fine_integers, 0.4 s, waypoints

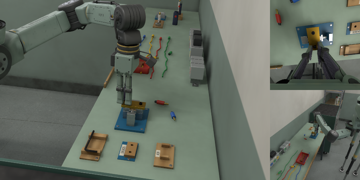R 643 9 74, 0 0 -100, -21 -98 0, 15. Base. Camera 691 -896 543, -2 90 -44, 100 5 6
64275,872,7393,31212,-3380,52,1499,0,0,0

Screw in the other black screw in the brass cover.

64296,473,7393,30469,7618,54,1500,-33,-5,0
